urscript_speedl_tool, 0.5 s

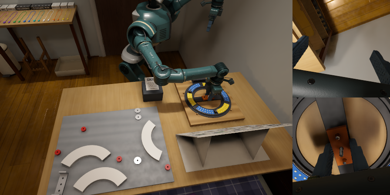R 387 749 655, 0 100 0, 15 0 -99, 29. L 442 526 1100, 0 100 0, 44 0 90, 110. Base. Camera 792, 1 76 65, 100 -1 0

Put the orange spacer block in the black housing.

speedl(in_tool([0.000, -0.001, 0.000, 0.00, 0.01, 0.00]), a=5) # right
rq_move(134) # right
speedl(in_tool([0.000, 0.000, 0.000, 0.00, 0.00, 0.00]), a=5) # left
rq_move(0) # left
set_base([0.000, 0.000, 0.000])
